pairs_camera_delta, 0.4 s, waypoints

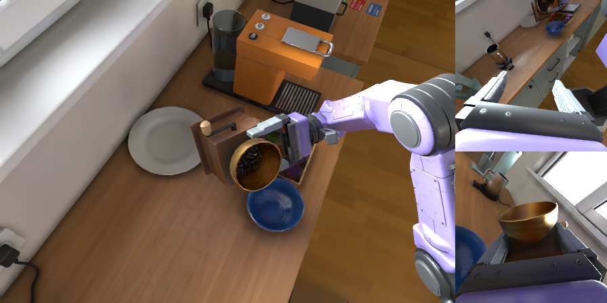R 68 4 731, -88 39 -27, -22 -84 -50, 93. L 174 509 312, -41 -36 84, 88 8 47, 94. Camera 1689, 6 -52 -85

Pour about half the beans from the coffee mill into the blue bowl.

R: position x=+38 y=-20 z=+28 rotation rx=+9.2 ry=-2.3 rz=+6.9 grip=-9 | L: position x=+1 y=+1 z=+0
